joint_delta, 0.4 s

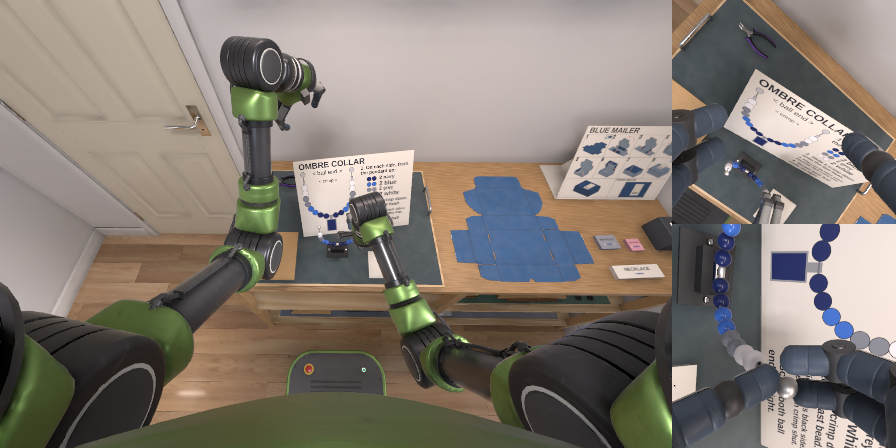R joints -21 6 100 0 -109 4, 539 -53 981, 56 17 -81, 78 24 58, 3, tips 0 -11 129, 12 7 130, -12 11 131. L joints -11 37 113 20 -97 141, 665 96 1328, 41 8 -91, 56 -81 18, 72, tips 0 45 145, 12 -43 147, -12 -44 146. Torso joints 780. Base. Camera 101 1 1769, 50 1 -87, 1 -100 0

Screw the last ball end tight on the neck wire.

R452531461534521929497t500503499i500500500m500497498 L500500500500500500499t500500500i500500500m500500500 B500500500
